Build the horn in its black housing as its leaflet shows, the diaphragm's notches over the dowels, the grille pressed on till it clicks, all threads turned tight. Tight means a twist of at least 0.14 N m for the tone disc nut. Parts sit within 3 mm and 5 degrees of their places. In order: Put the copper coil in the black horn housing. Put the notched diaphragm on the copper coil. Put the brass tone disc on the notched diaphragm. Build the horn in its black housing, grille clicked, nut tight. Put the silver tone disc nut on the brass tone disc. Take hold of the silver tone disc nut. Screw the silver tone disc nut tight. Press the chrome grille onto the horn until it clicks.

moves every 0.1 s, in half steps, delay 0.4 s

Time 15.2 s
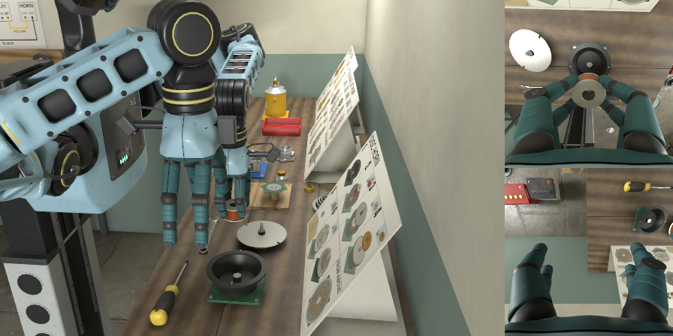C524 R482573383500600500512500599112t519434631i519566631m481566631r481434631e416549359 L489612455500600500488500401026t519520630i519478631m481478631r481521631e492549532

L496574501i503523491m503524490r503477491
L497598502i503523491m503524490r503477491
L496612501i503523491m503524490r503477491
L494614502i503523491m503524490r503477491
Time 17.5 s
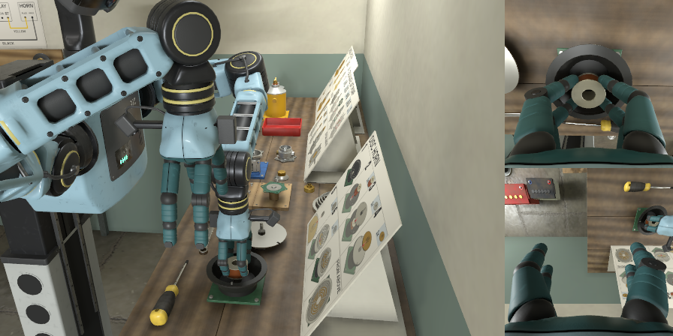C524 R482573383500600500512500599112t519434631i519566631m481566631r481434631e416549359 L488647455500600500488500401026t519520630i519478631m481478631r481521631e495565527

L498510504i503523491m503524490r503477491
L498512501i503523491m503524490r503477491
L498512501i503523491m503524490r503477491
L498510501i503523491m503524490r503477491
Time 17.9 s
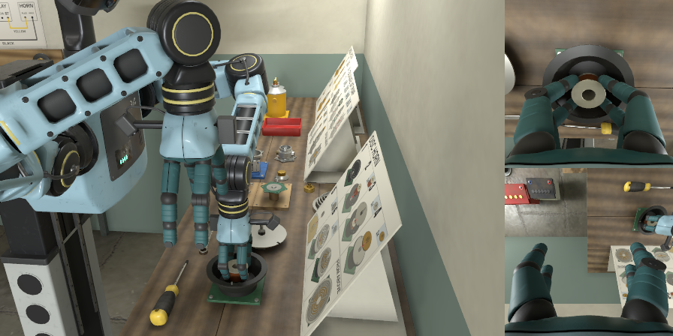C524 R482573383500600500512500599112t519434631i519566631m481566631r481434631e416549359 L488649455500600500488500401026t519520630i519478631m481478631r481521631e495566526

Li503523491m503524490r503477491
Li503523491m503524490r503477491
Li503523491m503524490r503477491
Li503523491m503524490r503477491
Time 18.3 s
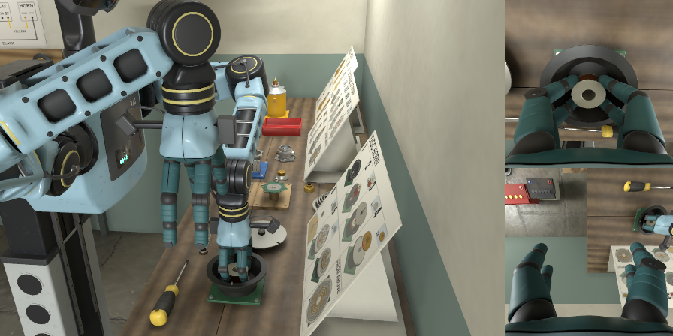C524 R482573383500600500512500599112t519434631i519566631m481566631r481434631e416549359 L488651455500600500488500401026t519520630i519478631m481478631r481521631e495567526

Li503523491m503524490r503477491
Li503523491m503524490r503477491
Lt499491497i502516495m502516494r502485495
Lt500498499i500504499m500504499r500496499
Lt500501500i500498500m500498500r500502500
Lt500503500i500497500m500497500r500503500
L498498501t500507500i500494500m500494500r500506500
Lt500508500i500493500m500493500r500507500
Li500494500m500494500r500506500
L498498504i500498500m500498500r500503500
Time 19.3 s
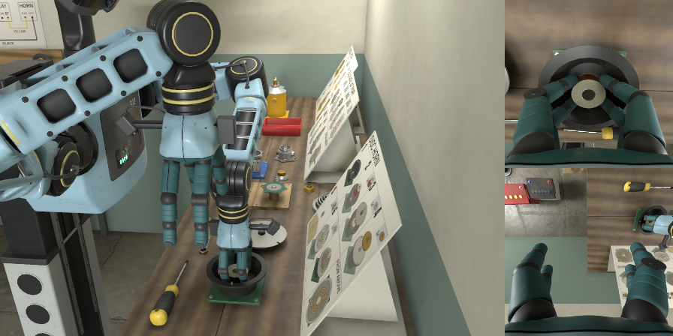C524 R482573383500600500512500599112t519434631i519566631m481566631r481434631e416549360 L488652455500600500488500401030t519522631i519476631m481476631r481523631e495567526

L498492504r500501500
L498476504
L498454504
L500426513
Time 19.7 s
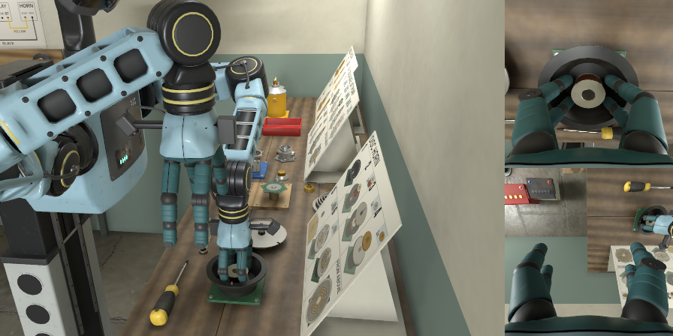C524 R482573383500600500512500599112t519434631i519566631m481566631r481434631e416549360 L488651455500600500488500401044t519530631i519470631m481470631r481530631e495567525

L502408529
L511410563e500444571
L515426595
L520450621
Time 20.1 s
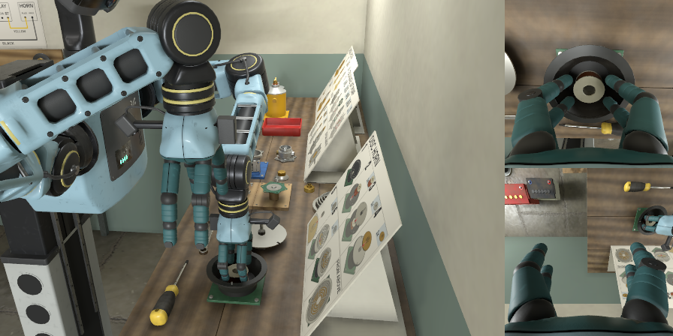C524 R482573383500600500512500599112t519434631i519566631m481566631r481434631e416549359 L488647455500600500488500401045t519530631i519470631m481470631r481530631e495566526

L521470635
L522488642
L522500640
L518508625
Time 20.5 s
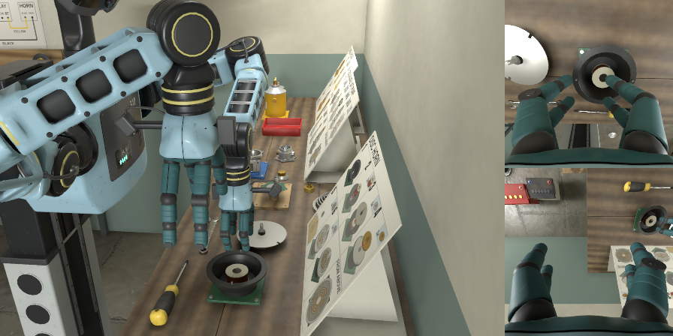C524 R482573383500600500512500599112t519434631i519566631m481566631r481434631e416549360 L490634465501600499488499401045t519530631i519470631m481470631r481530631e495557536

L514514603
L508520569
L503524540
L500518520
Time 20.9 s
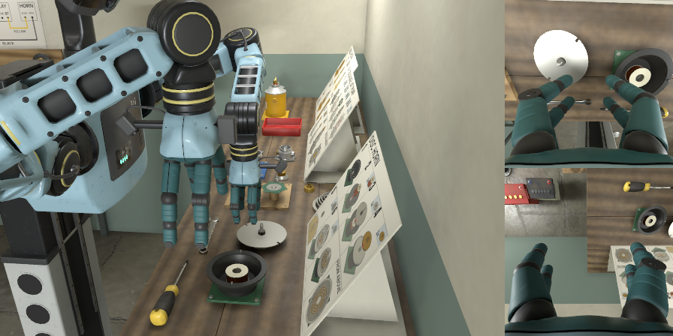C524 R482573383500600500512500599112t519434631i519566631m481566631r481434631e416549359 L494632487501600499488499401045t519530631i519470631m481470631r481530631e493555558

L499510508
hold
hold
hold
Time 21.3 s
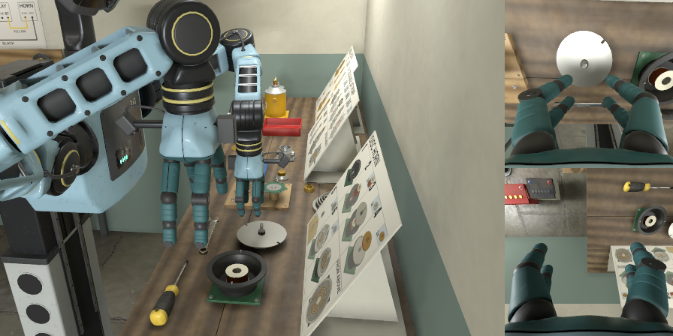C524 R482573384500600500512500599112t519434631i519566631m481566631r481434631e416549359 L496635497500600500488500401045t519530631i519470631m481470631r481530631e489557570

L501512507t500492500i500505500m500505500r500495500e500498500
L503526510t500491500
L504544512t500496500m500505500
L503556510t500497500i500505500m500505500r500495500
L502558509i500505500m500505500r500495500
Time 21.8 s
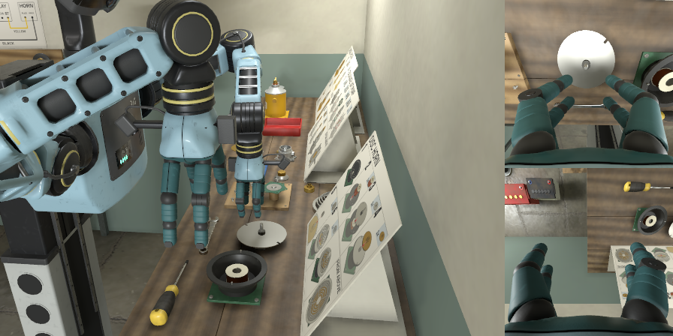C524 R482573383500600500512500599112t519434631i519566631m481566631r481434631e416549359 L496636498500600500488500401044t519530631i519470631m481470631r481530631e489558571

L501552504t499500500i500501500m500501500r500499500
L500540503t500497500i500505499m500505499r500495499
L498528501t500501500i500500501m500500501r500500501
L497516502t500497500i500505499m500505499r500495499
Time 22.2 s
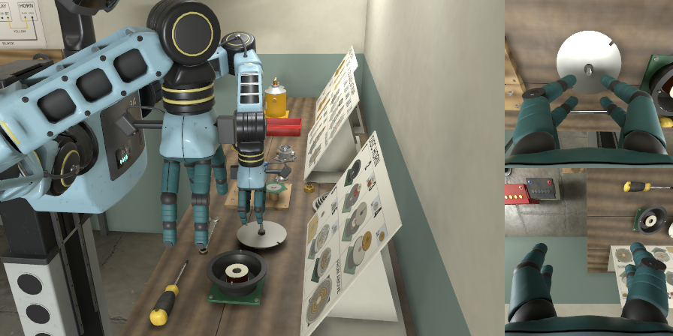C524 R482573383500600500512500599112t519434631i519566631m481566631r481434631e416549359 L497643499500600500488500401031t519523631i519476631m481476631r481524631e489560570

Lt500501500i500499500m500499500r500501500
Lt500500501i500500501m500499500r500500501
Li500499501m500499501r500501501
hold
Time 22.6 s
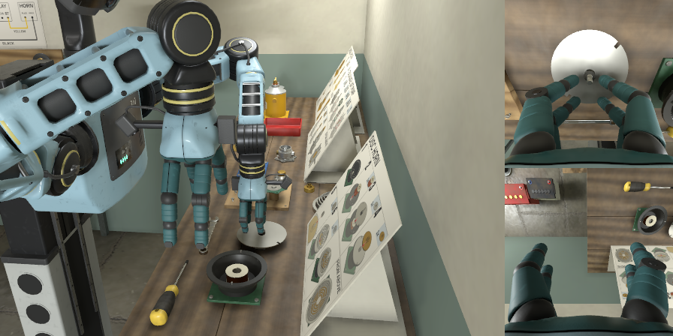C524 R482573383500600500512500599112t519434631i519566631m481566631r481434631e416549359 L497649500500600500488500401027t519521631i519479631m481479631r481521631e490563569

hold
Lt500494500i500506500m500506500r500494500
hold
Lt500494500i500506500m500506500r500494500
Lt500494500i500506500m500506500r500494500
Lt500494500i500506500m500506500r500494500
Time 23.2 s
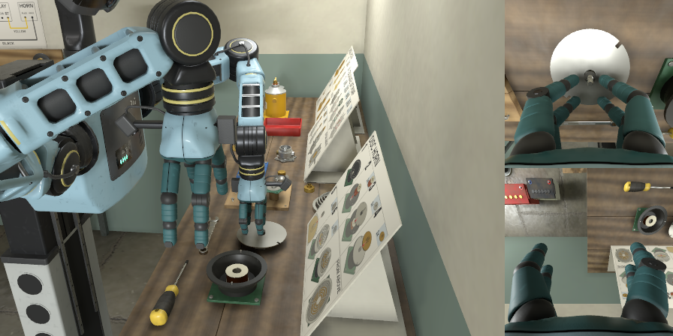C524 R482573383500600500512500599112t519434631i519566631m481566631r481434631e416549359 L497650500500600500488500401026t519521632i519479631m481479631r481521631e490564569

Lt500494500i500506500m500506500r500494500
Lt500499500i500506500m500506500r500494500
Lt500500499i500506499m500506499r500494499
Lt500496498i500504498m500503498r500497498
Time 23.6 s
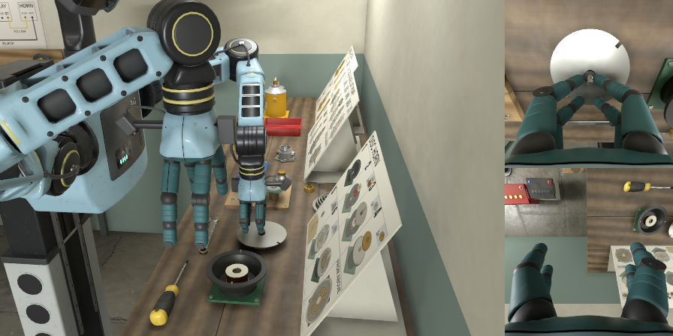C524 R482573383500600500512500599112t519434631i519566631m481566631r481434631e416549359 L497650500500600500488500401010t519513632i519487632m481487631r481514632e490564569

Lt500491497i500508496m500506497r500494497
Li500508496m500507497r500493497
L498492501i500509496m500506497
L498484501r500494497
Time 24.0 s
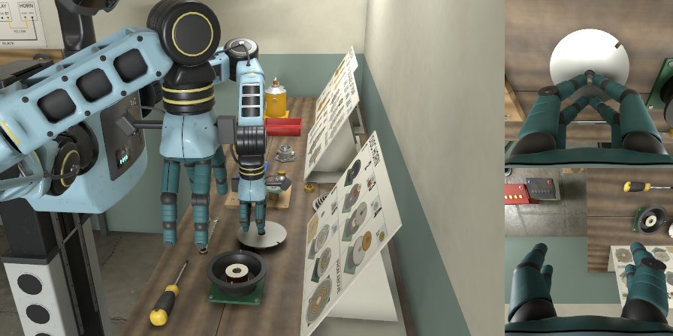C524 R482573383500600500512500599112t519434631i519566631m481566631r481434631e416549359 L497650500500600500488500401005t519512632i519491632m481493631r481507631e490564569

L498470501
L498456501500502500500
L498440501500508500500
L498428497500516500500
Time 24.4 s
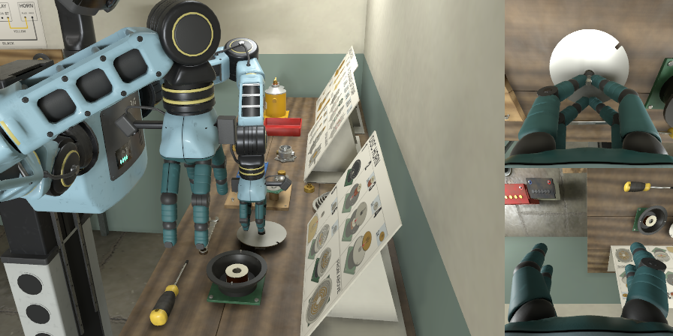C524 R482573383500600500512500599112t519434631i519566631m481566631r481434631e416549359 L497649500500600500488500401003t519509631i519490632m481494630r481506630e490564569

L493420485500528500500
L489418466500536500500e500458477
L481426439500542500500
L475442418500546500500
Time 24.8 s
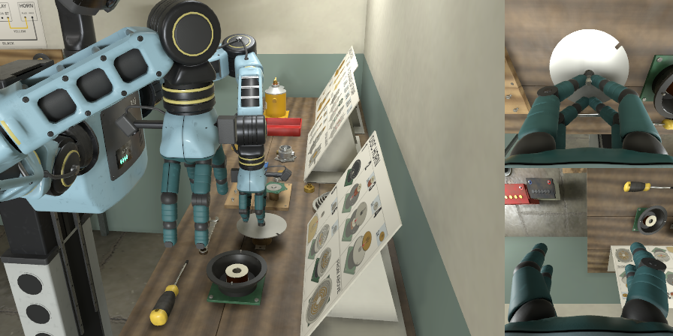C524 R482573383500600500512500599112t519434631i519566631m481566631r481434631e416549359 L497642500500600500486500401003t519509631i519490632m481494630r481506630e489561571

L471460401500548500500
L468478393498548501500
L466492387498550501500
L464504389498550501500
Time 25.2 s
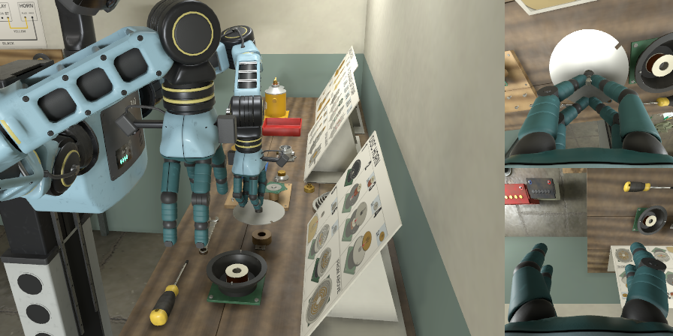C524 R482573384500600500512500599112t519434631i519566631m481566631r481434631e416549359 L495630493500600500467500406003t519509631i519490632m481494630r481506630e489555568

L465520393498548501500
L468536400497548500500
L476552427497544500500
L486562455497538500500
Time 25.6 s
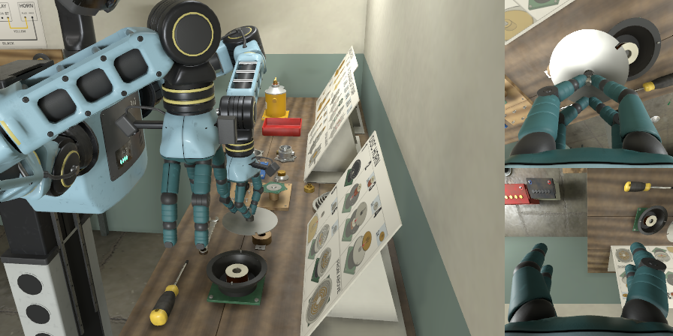C524 R482573383500600500512500599112t519434631i519566631m481566631r481434631e416549360 L491626476500600501443500418003t519509631i519490632m481494630r481506630e493553553

L492556483497528500500
L496544495497520500500
L498526501e501508494
L498514501499506498500
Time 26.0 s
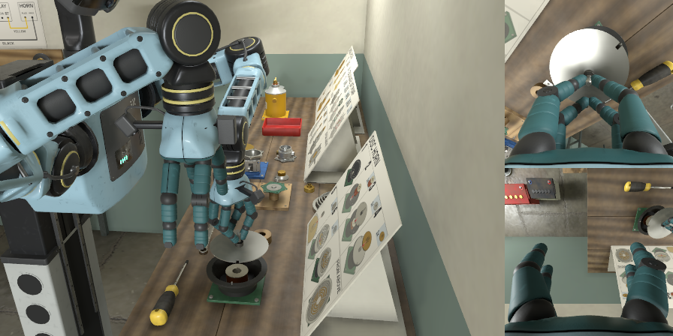C524 R482573383500600500512500599112t519434631i519566631m481566631r481434631e416549360 L486632461499600501423500436003t519509631i519490632m481494630r481506630e495557536

hold
hold
hold
hold
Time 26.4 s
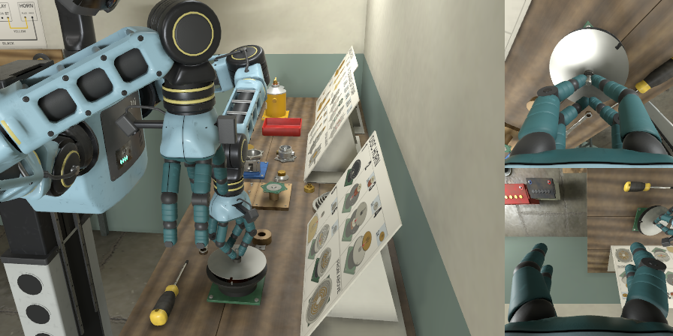C524 R482573384500600500512500599112t519434631i519566631m481566631r481434631e416549360 L486639459499600500417499444003t519509631i519490632m481494630r481506630e496562532

L497498502499496498500
L496500501499492498500
L496502501
L496502501500494500500
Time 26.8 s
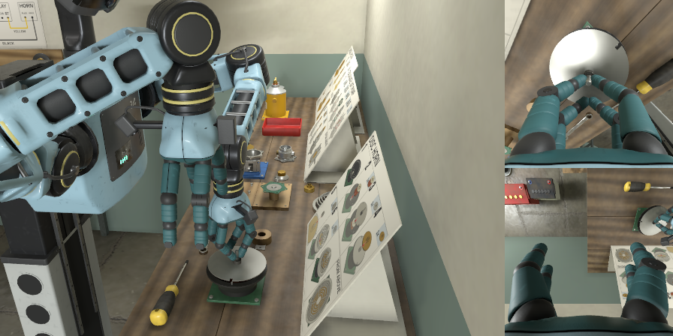C524 R482573383500600500512500599112t519434631i519566631m481566631r481434631e416549360 L486640459500600500416500445003t519509631i519490632m481494630r481506630e495561532

L497504502
L498504501
L498506501
L498508501
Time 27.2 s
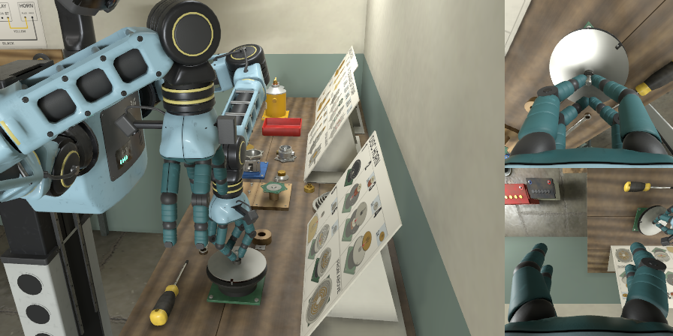C524 R482573383500600500512500599112t519434631i519566631m481566631r481434631e416549360 L486640459500600500418500442003t519509631i519490632m481494630r481506630e495561532

L498508501
L500510503
Lt500494498i500511495
L498504504
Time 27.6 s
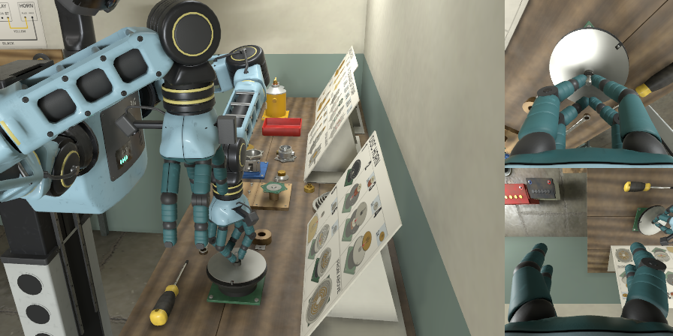C524 R482573383500600500512500599112t519434631i519566631m481566631r481434631e416549360 L486641459500600500419500442003t519509631i519490632m481494630r481506630e495562531

hold
hold
Lt500495498i500508497m500504498r500496498
L498498501t500498499i500503499m500501499r500499499
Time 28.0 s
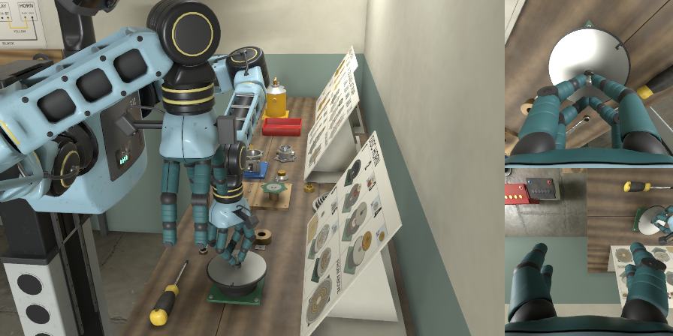C524 R482573383500600500512500599112t519434631i519566631m481566631r481434631e416549360 L486642459500600500419500442003t519509632i519491631m481494630r481506630e496562531

Lt500501500i500499500m500499500r500501500
Lt500503500i500497500m500497500r500503500
Lt500505500i500495500m500495500r500505500
L498496504t500512499i500488499m500488500r500512500
L498480504t500509500i500491500m500489501r500511501
L499462508m500491501
L505448536500496500500t500501500i500498500r500504501
L511444573500492500500
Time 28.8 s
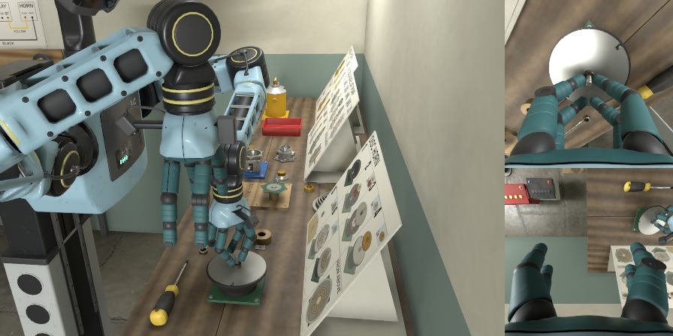C524 R482573383500600500512500599112t519434631i519566631m481566631r481434631e416549360 L486642459500600500419500441011t519514632i519486632m481490630r481510630e496562531

L519456609500488500500
L523470631500486500500r500501500
L526484644501484502500
L525494650501482502500e463490642
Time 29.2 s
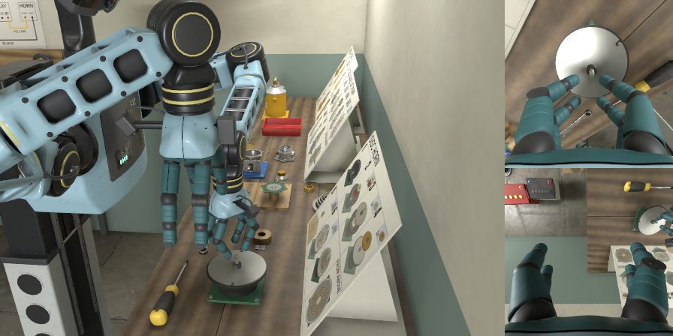C524 R482573383500600500512500599112t519434631i519566631m481566631r481434631e416549360 L486637462500600500419500441026t519521631i519479631m481480631r481520631e495560533

L525498650501482502500e451496642
L524500651501482502500
L524500651503482500500
L524500651503482500500
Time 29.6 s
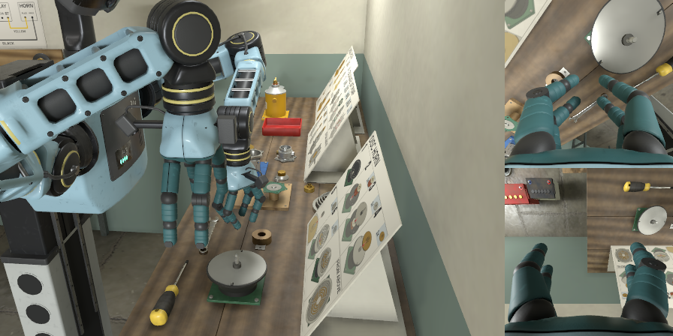C524 R482573384500600500512500599112t519434631i519566631m481566631r481434631e416549360 L490632482500600499424500435026t519521631i519479631m481479631r481521631e494556553

L524500651503482500500
L522500652503482500500
L518500653503482500500
L512502653503482500500
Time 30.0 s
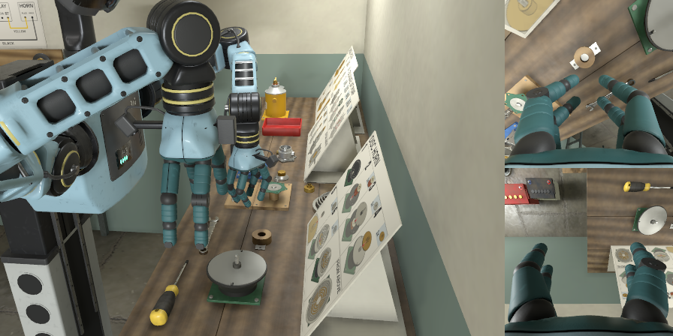C524 R482573383500600500512500599112t519434631i519566631m481566631r481434631e416549359 L495632505500600499431499427026t519521631i519479631m481479631r481521631e485557577

L505502653503482500500
L498502654503482500500
L490502654503482500500
L485500653503482500500
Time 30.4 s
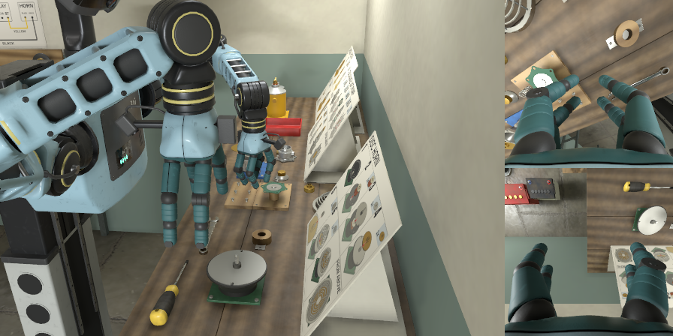C524 R482573384500600500512500599112t519434631i519566631m481566631r481434631e416549359 L499632529500600499439499421026t519521631i519479631m481479631r481521631e468563596

L479502653503482500500e377560517
L474502652503482500500e385558505
L470502650503482500500e398554496
L470502650502482503500e413544492
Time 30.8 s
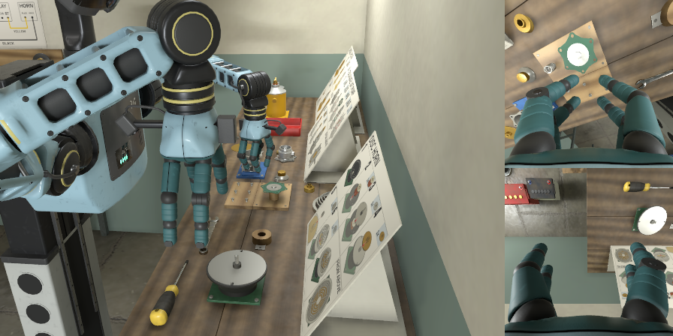C524 R482573384500600500512500599112t519434631i519566631m481566631r481434631e416549359 L499632553501600499447499415026t519521631i519479631m481479631r481521631e447572607

L470502650502482503500e426534489
L469500653504482502500e440526488
L468500651503482500500e450520488
L468500651503482500500e464516490
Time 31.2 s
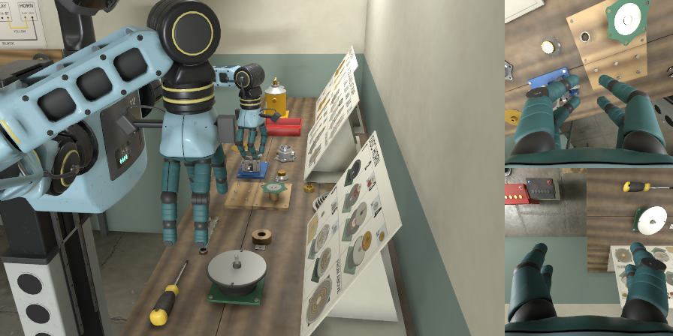C524 R482573384500600500512500599112t519434631i519566631m481566631r481434631e416549360 L496632577501600499455499411026t519521631i519479631m481479631r481521631e428581609

L468500651503482500500e478504494
L468500651503482500500e488500497
L468500651503482500500e497498500
L470500650503482500500e511492504
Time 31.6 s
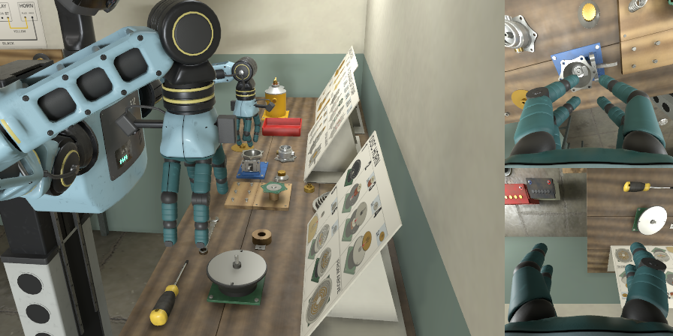C524 R482573384500600500512500599112t519434631i519566631m481566631r481434631e416549360 L492632601500600499464499407026t519521631i519479631m481479631r481521631e417586608

L470504650503482500500e521488507
L471510649503480500500e529484508
L472530643503482500500e540484509
L474550629504482502500e543484507
